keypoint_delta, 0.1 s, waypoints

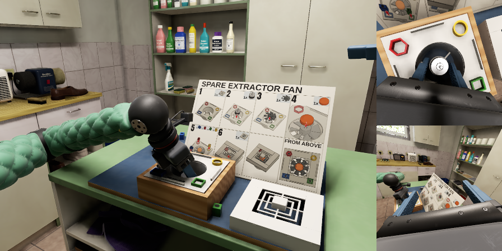R 323 -2 455, -54 7 84, 77 -37 52, 110. L -6 331 568, 40 89 24, 51 0 -86, 50. Camera 1263, -1 32 95, 100 2 0

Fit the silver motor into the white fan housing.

R500500500500500501500500501 L500470500502500496497500504
